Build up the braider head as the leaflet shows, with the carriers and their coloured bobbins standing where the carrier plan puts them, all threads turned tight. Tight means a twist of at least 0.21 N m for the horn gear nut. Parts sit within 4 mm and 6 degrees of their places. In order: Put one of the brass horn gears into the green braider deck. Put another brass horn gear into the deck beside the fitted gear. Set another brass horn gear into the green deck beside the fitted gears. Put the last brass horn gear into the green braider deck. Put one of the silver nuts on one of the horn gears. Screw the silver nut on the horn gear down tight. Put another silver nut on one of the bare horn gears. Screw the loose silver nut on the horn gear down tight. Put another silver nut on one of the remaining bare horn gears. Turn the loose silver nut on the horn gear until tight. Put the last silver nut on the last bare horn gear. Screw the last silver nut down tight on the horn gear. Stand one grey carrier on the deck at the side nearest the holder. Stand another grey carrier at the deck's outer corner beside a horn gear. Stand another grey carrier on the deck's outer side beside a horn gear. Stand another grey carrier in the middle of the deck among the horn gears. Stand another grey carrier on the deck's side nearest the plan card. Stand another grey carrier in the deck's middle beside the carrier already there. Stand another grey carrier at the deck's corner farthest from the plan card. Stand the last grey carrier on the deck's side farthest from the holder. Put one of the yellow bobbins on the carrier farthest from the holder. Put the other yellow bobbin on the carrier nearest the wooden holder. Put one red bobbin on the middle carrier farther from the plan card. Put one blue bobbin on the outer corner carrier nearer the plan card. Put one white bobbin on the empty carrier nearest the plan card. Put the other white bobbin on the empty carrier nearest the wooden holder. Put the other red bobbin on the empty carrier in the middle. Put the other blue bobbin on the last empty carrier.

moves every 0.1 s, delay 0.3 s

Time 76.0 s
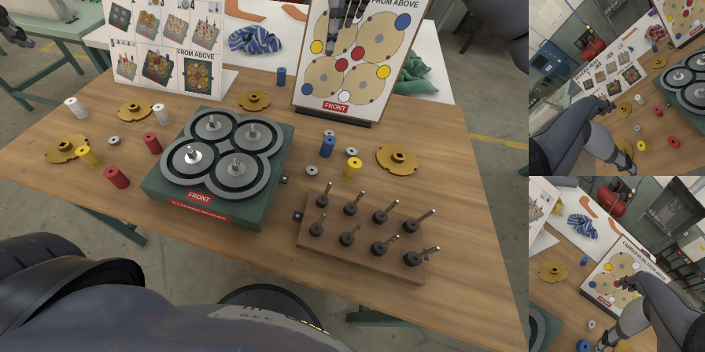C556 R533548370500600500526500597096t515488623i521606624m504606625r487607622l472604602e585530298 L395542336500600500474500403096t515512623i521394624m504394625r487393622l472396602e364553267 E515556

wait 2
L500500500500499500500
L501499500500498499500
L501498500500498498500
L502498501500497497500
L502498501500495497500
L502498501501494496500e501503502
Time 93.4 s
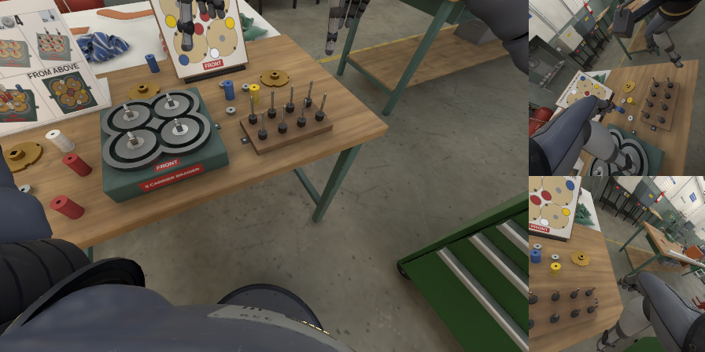C556 R533548370500600500526500597096t515488623i521606624m504606625r487607622l472604602e585530297 L475535349500600500474500404096t515512623i521394624m504394625r487393622l472396602e398525316 E515556

B526502564
R500501501 B529502571
R498500500 L499500500 B530502573
B530502574
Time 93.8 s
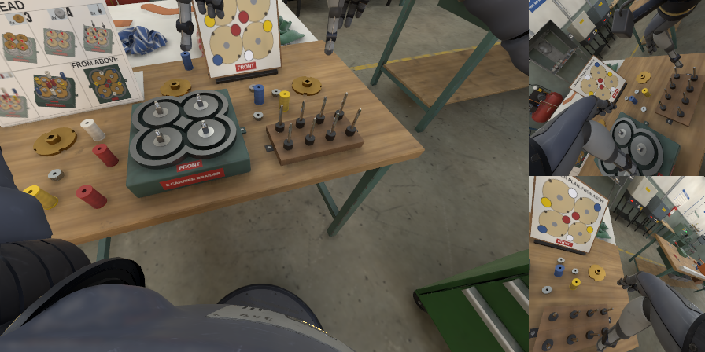C556 R533548370500600500526500597096t515488623i521606624m504606625r487607622l472604602e586530295 L475535349500600500474500404096t515512623i521394624m504394625r487393622l472396602e399525317 E515556

B530502575
B529502572
B527502567
B524502561
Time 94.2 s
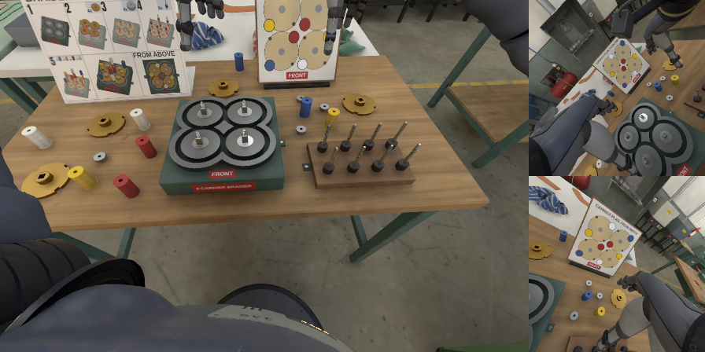C556 R532548370500600500526500597096t515488623i521606624m504606625r487607622l472604602e586530294 L475536349500600500474500404096t515512623i521394624m504394625r487393622l472396602e400525317 E515556

B521501552
R501499498 B517501541
B513501532
B508501521
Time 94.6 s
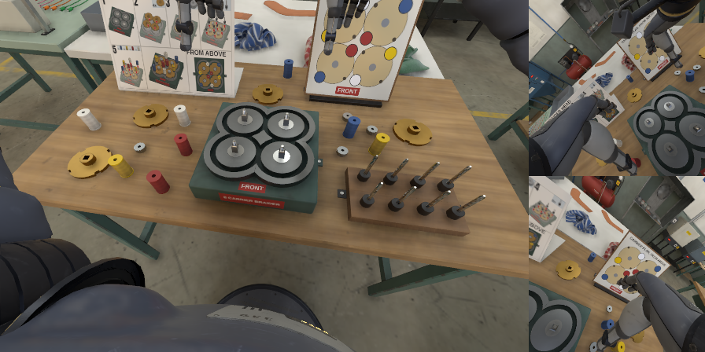C556 R532548370500600500526500597096t515488623i521606624m504606625r487607622l472604602e586530295 L475536349500600500474500404096t515512623i521394624m504394625r487393622l472396602e399525316 E515556

R501500499 L501500499
R502499499 L502499499
hold
hold
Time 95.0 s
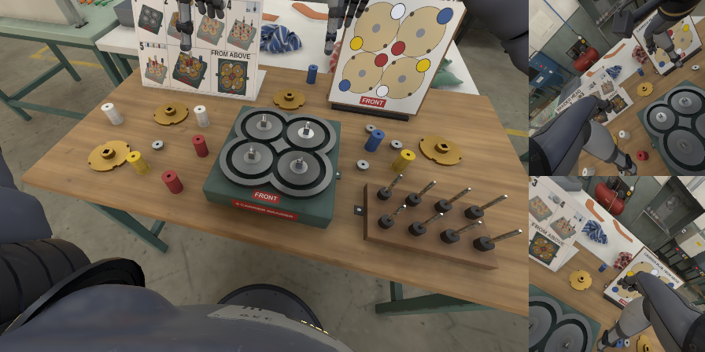C556 R533548370500600500526500597096t515488623i521606624m504606625r487607622l472604602e585530298 L475536349500600500474500404096t515512623i521394624m504394625r487393622l472396602e398525315 E515556

hold
hold
hold
hold
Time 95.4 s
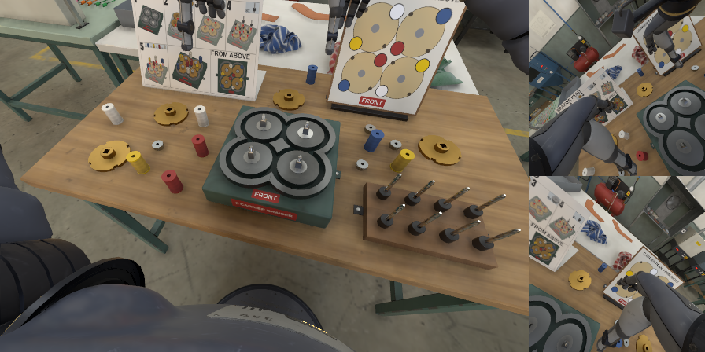C556 R533548370500600500526500597096t515488623i521606624m504606625r487607622l472604602e585530299 L475535349500600500474500404096t515512623i521394624m504394625r487393622l472396602e398525316 E515556

hold
hold
B500500500 E498499
E483495
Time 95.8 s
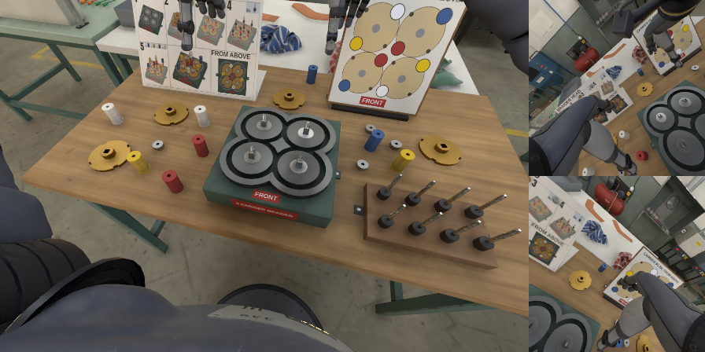C556 R533548370500600500526500597096t515488623i521606624m504606625r487607622l472604602e585530298 L475535349500600500474500404096t515512623i521394624m504394625r487393622l472396602e398525316 E515556

E459489
E442484
E444485
hold
hold
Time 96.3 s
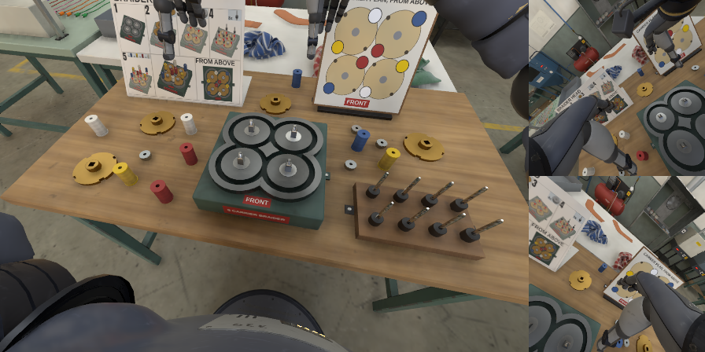C555 R519548372500600500516500599096t515488623i521606624m504606625r487607622l472604602e578530306 L464536346500600500483500401096t515512623i521394624m504394625r487393622l472396602e390525305 E509554

hold
hold
hold
hold
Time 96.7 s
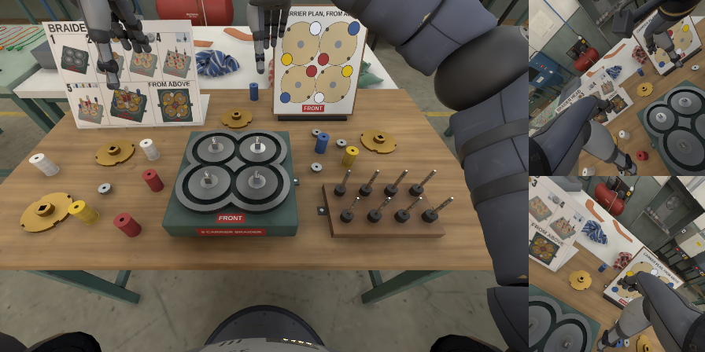C552 R497549373500600500501500600096t515488623i521606624m504606625r487607622l472604602e565531317 L447537338500600500499500400096t515512623i521394624m504394625r487393622l472396602e380526287 E500552

hold
R500498500 L500498500
R500493500e500494500 L500493500e500494500
R500486500e500486500 L500486500e500485500
R500479499e500479500 L500479499e500479500
R500474499e499476500 L500474499e501477501
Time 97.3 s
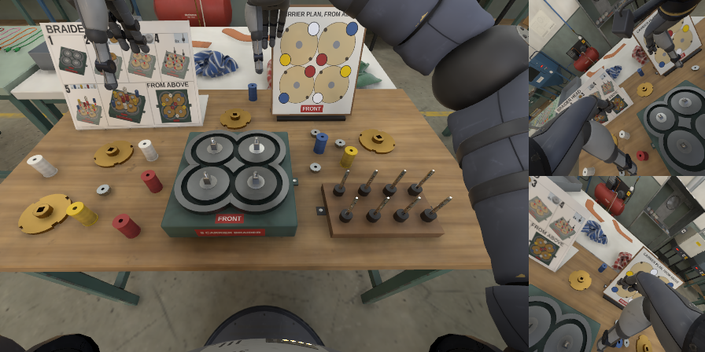C552 R497548373500600500500500600096t515488623i521606624m504606625r487607622l472604602e565531317 L446536338500600500499500400096t515512623i521394624m504394625r487393622l472396602e380526286 E500552

R500474499e499476500 L501474499e501476501
R500476500e500477500 L501476500e501477500
R501479500e500479500 L500479500e500479500
R501480500e500480500 L500480500e500480500
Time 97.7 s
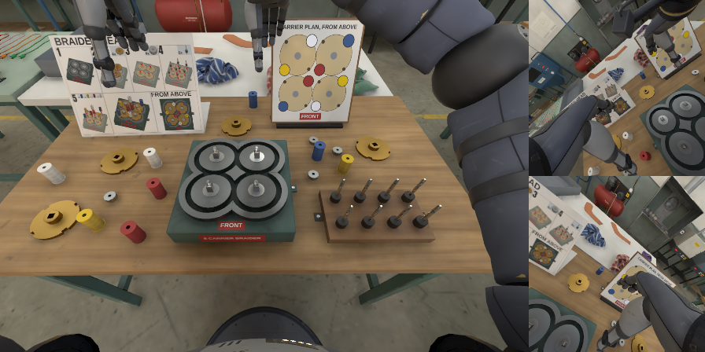C552 R497547373500600500500500600096t515488623i521606624m504606625r487607622l472604602e565532317 L446535338500600500499500400096t515512623i521394624m504394625r487393622l472396602e380527286 E500552

R500482500e501481500 L500481500e499481500
R500486500e502483501 L500486500e498483499
hold
hold
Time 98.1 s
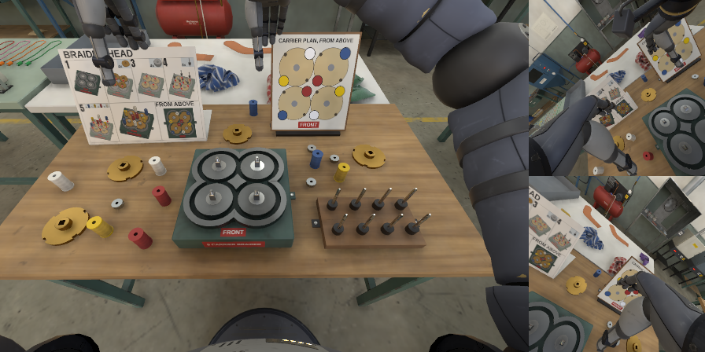C552 R497547373500600500500500600096t515488623i521606624m504606625r487607622l472604602e565531317 L446535338500600500499500400096t515512623i521394624m504394625r487393622l472396602e380526286 E500552

hold
hold
hold
hold
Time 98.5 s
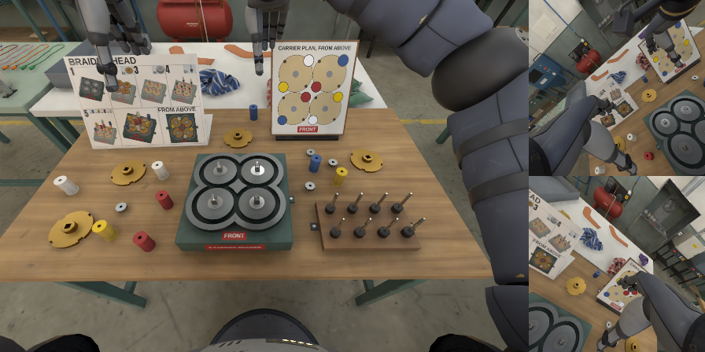C552 R497549373500600500500500600096t515488623i521606624m504606625r487607622l472604602e565531317 L446537338500600500499500400096t515512623i521394624m504394625r487393622l472396602e380526286 E500552

Lr500502500
Li501500500m501500500r500520501l501508504
Li502500500r501552487l503537506
Lm502500500r502563458l507561486
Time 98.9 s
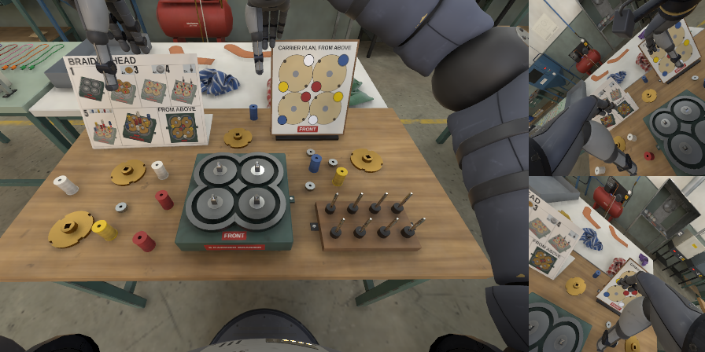C552 R497549373500600500500500600096t515488623i521606624m504606625r487607622l472604602e565531317 L446537338500600500499500400096t515512623i521394624m504394625r487393622l472396602e380526286 E500552

Li502500500r502544447l507556457
Lr502516459l505528452
Lr501502485l501504471
Lr500500498l500499493
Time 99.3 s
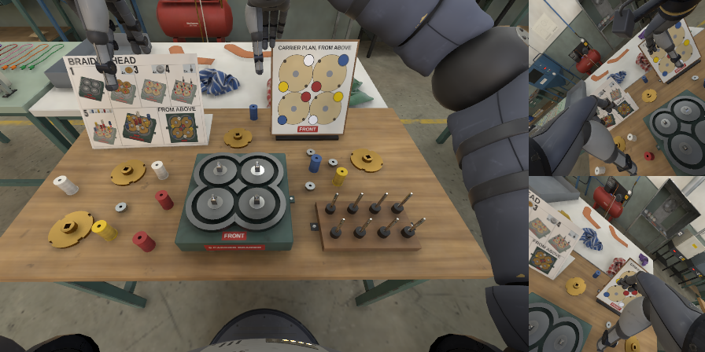C552 R497549373500600500500500600096t515488623i521606624m504606625r487607622l472604602e565531317 L446537338500600500499500400096t515512623i523395624m505394625r489454596l475447601e380526286 E500552

Lr500500498l500500498
Rr500499500 Lr500500498l500500498
Ri501500500m501500500r500480501l501492504 Lr500500498l500500498
Ri502500500m502500500r501448487l503463506 Lr500500498
Rr502437457l507439486
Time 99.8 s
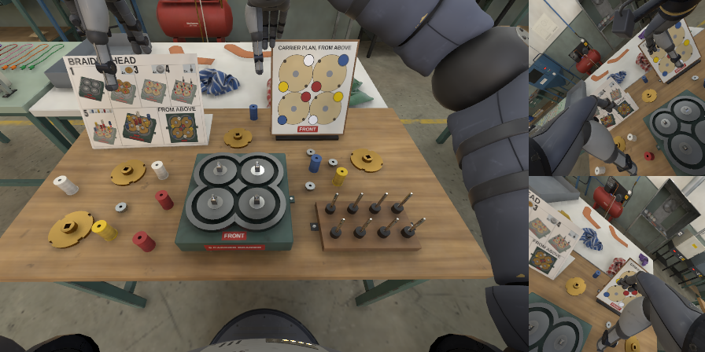C552 R497549373500600500500500600096t515488623i521606624m504606625r487607622l472604602e565531317 L446537338500600500499500400096t515512623i524395624m506394625r490460569l479461561e380526286 E500552

Ri502500500r502456447l507444457
Rr502484459l505472452
Rr501498486l501496471
Rr500500498l500501493
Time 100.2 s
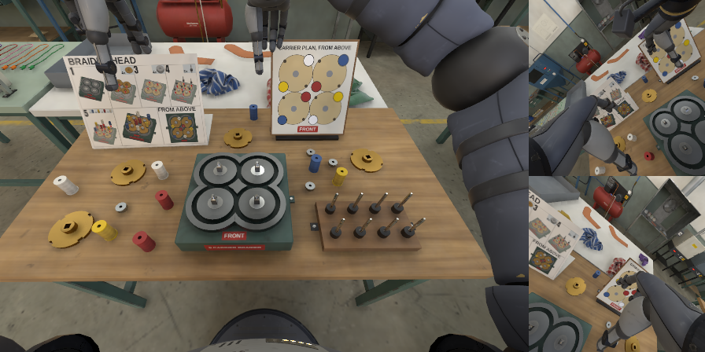C552 R497549373500600500500500600096t515488623i523605624m506606625r489546596l475553601e565531317 L446537338500600500499500400096t515512623i524395624m506394625r490460566l479461560e380526286 E500552

Rr500500498l500500498 L500500500t500496501i500507501m500504500
Rr500501496l500500498 L497504501t500488501i500515501m500512500
Rl500500498 L493510503t500489501i500514501m500512500
L487520506500501500500t500487500i500511500m500512500
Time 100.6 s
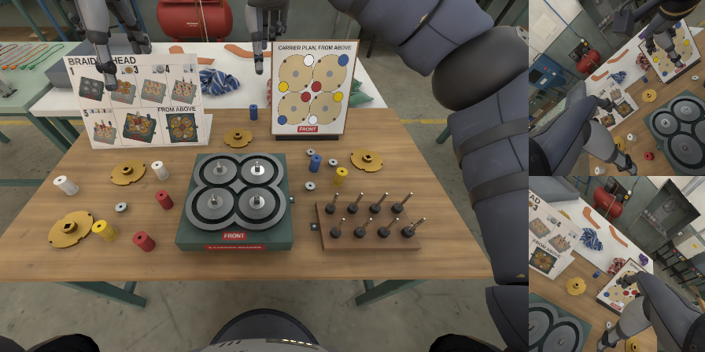C552 R497549373500600500500500600096t515488623i524605624m506606625r490540570l479539562e565531317 L446537338500600500499500400096t515512623i524395624m506394625r490460566l479461560e380526286 E500552

L481529509t500488500i500511500m500512500
L475537512500502500500t500488500i500504500m500512500
L472541513t500493500i500504500m500505500
L471543513500502500500t500496500i500503500m500504500
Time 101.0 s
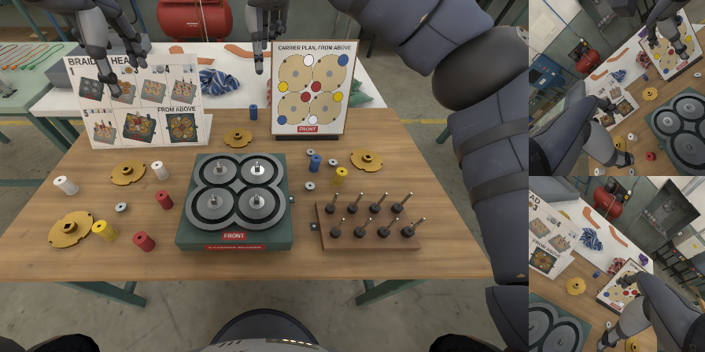C552 R497549373500600500500500600096t515488623i524605624m506606625r490540566l479539560e565531317 L442543340500600500498500400073t515498624i524411626m506408625r490460566l479461560e377530284 E500552

L472543513t500490499i499507499m500504499r500499499l500500499
L472542513501501500500t500499500i500502500m500502500r500499500e488514477
L472543514501502500500t500489499i500505499m500506499r500500499
L471543514500502500500t500504500i500498500m500499500r500500501
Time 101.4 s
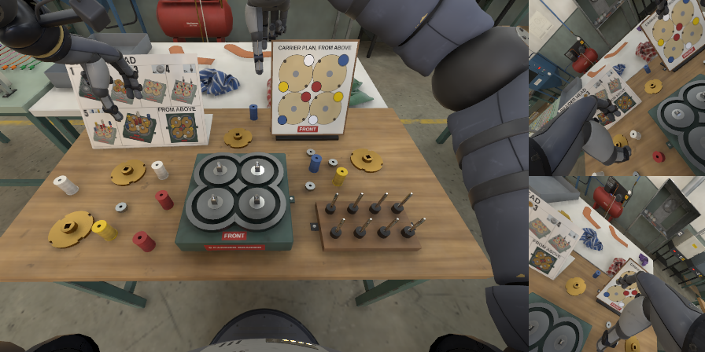C552 R497549373500600500500500600096t515488623i524605624m506606625r490540566l479539560e565531317 L430562346500600500495500400056t515489624i524418626m506417625r490460566l479461560e370540276 E500552

L471543513500501500500
L472543513500502500500l500500501
L472543513
L472542514501501500500
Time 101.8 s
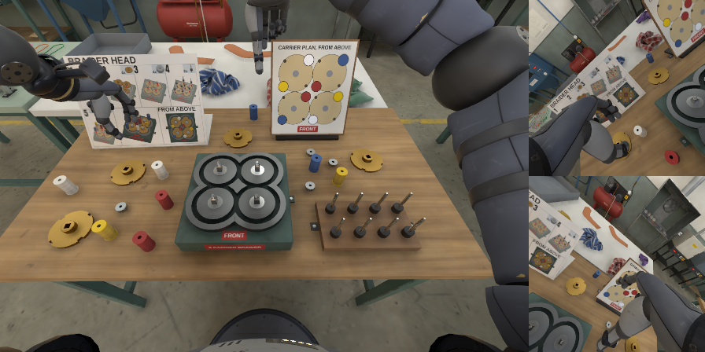C552 R497549373500600500500500600096t515488623i524605624m506606625r490540566l479539560e565531317 L418580352500600500493500400047t515483624i523421625m506421625r490460566l479461559e366547267 E500552

L471542514501502500500
L471543513
L472543513500501500500
L473542514501502500500
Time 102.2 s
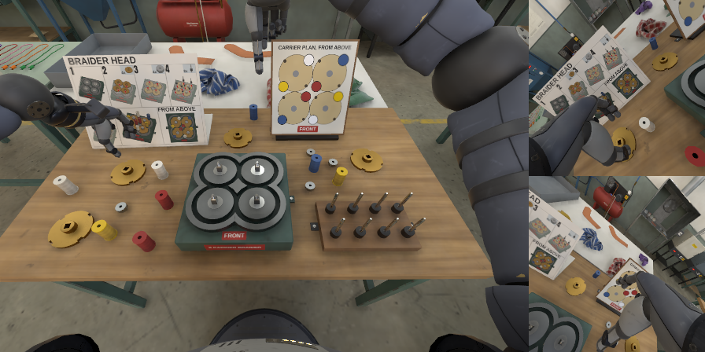C552 R497549373500600500500500600096t515488623i524605624m506606625r490540566l479539560e565531317 L405599358500600500490500400054t515488624i523419625m506418625r490460567l478461560e364551263 E500552

L474541513501502500500e504508510
L478536511e504506509
L483528508
L490520504500501500500
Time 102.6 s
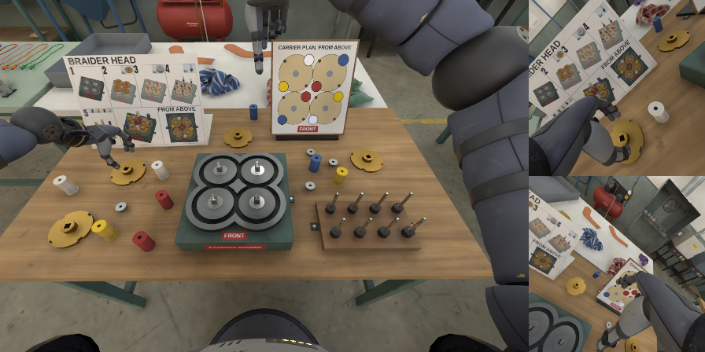C552 R497549373500600500500500600096t515488623i524605624m506606625r490540566l479539560e565531317 L392619364500600500487500401054t515488624i523419625m506418625r490460567l478461560e365556265 E500552

L495511502
hold
hold
hold
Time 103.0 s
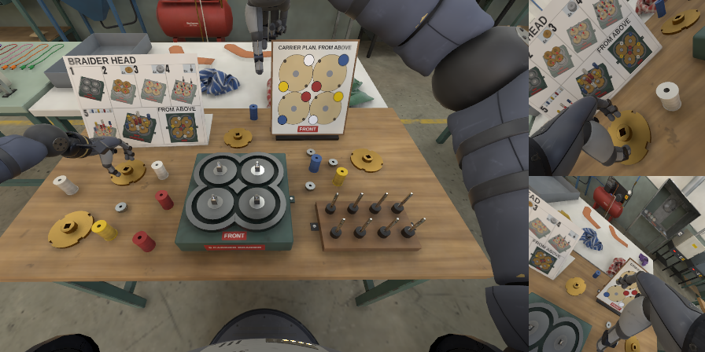C552 R497549373500600500500500600096t515488623i524605624m506606625r490540566l479539560e565531317 L386630367500600500486500401054t515488624i523419625m506418625r490460567l478461560e367559268 E500552

hold
R505503500 L500502501t500495500i500504500m500503500
R511508499 L499505501t500494500i500505500m500504500
R521515499 L500509501m500504500
R530522499 L500511500t500496500i500505500m500504500
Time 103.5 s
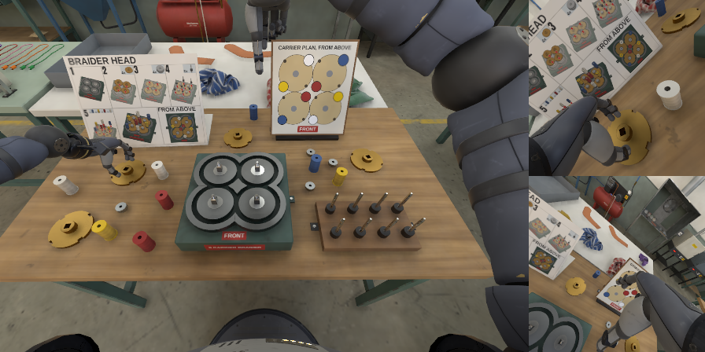C552 R497549373500600500500500600096t515488623i524605624m506606625r490540566l479539560e565531317 L386631367500600500486500401054t515488624i523419625m506418625r490460567l478461560e367559269 E500552

R538528499500499500500 L501510500t500497500i500504500m500504500
R542531498 L500508500t500497500i500504500m500504500
R544532498e543520486 L500505500t500497500i500504500m500504500
R544532498500499500500 Li500504500m500504500
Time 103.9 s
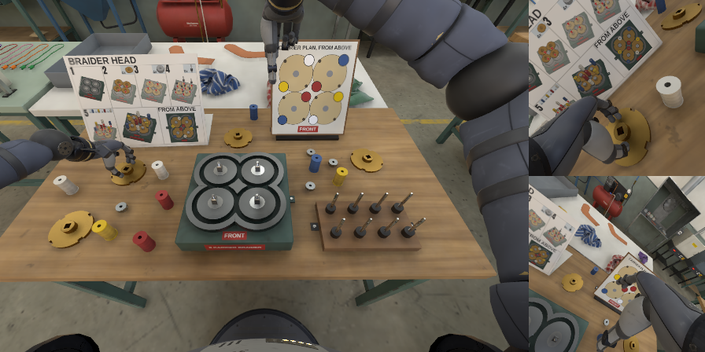C552 R505555372500600500500500600096t515488623i524605624m506606625r490540566l479539560e574536317 L386634368500600500486500401044t515482624i523424625m506423625r490460567l478461560e367561270 E500552

R543533499 L500505499500500500500t500496500m500504500
R543533499 Li500504500m500504500
R543532499499499500500 Lt500496500i500504500m500504500
R543532499 Lt500496500i500504500m500504500
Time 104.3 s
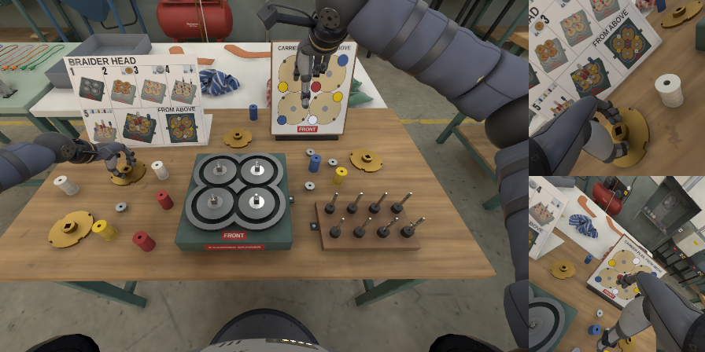C552 R524569372500600501499499600096t515488623i524605624m506606625r490540566l479539560e593546311 L385635368500600500486500401038t515481624i523429625m506428625r490460567l478461560e367561271 E500552

R543533499e529512474 L499505500t501500500i500504500m500504500
R542532499 Lt500499500i501500500m500499500
R538529499500499500500 Lt501486497i500505498m500504498r500500498l501499498
R532525499 Lt502473493i499511497m500510496r500500497
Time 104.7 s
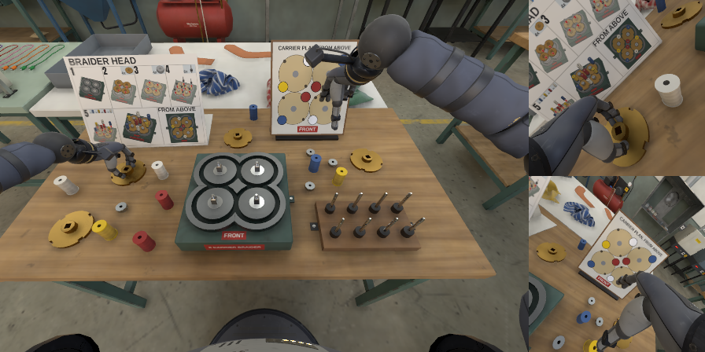C552 R543583371500600500497500600096t515488623i524605624m506606625r490540566l479539560e608555301 L385635368500600500486500401033t515480624i523432625m506432625r490460567l478461560e367561270 E500552

R522517500 Lt503465488i498516495m500515494l501500497
R513510500 Lt503469490r500500497l501500497
R506505501 Lt503469489i497516495m499515494r500500497
L500504500r500500497l500500498
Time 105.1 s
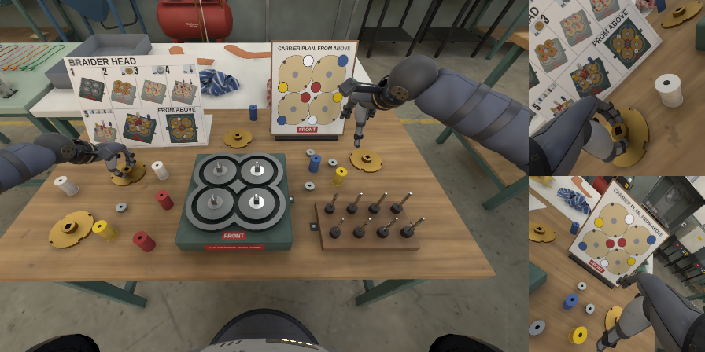C552 R560596370500600500497500600096t515488623i524605624m506606625r490540566l479539560e618560289 L385636368500600500486500401027t515476623i524434625m506434624r490460565l479461558e367561270 E500552

L501500500r500500497l500500498
L502494499
L507480499500498500500r500500497l500499498
L513464498
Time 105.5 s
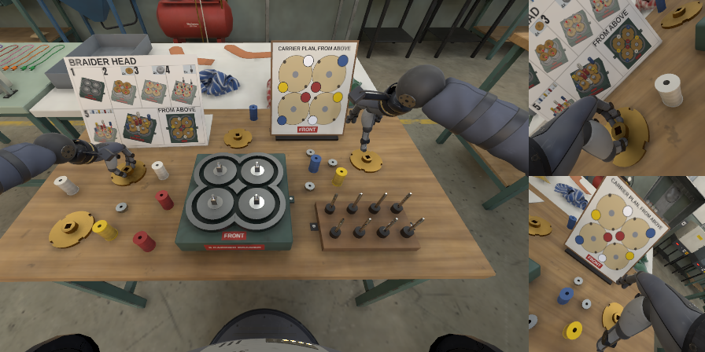C552 R564599370500600500497500600096t515488623i524605624m506606625r490540566l479539560e620560287 L385636368500600500486500401025t515475623i524435625m505435624r490460562l479461555e367561270 E500552

L520452497501497500500
L524446496500496500500t504469489r500499498l500499498
L526447496500496500500
L529453496500496500500
